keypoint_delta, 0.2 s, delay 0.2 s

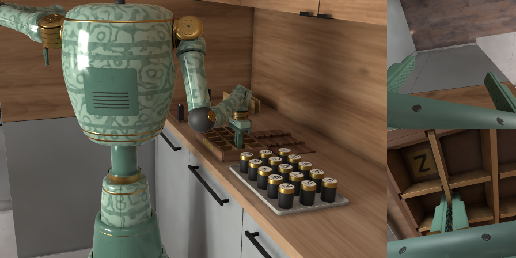R 185 643 1807, 0 100 -1, -32 1 95, 5. L -596 371 2156, 0 100 0, -100 0 6, 110. Base. Camera 674, 0 30 95, 100 -1 0

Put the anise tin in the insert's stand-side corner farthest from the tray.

R500499500504500488496500513 L500500500
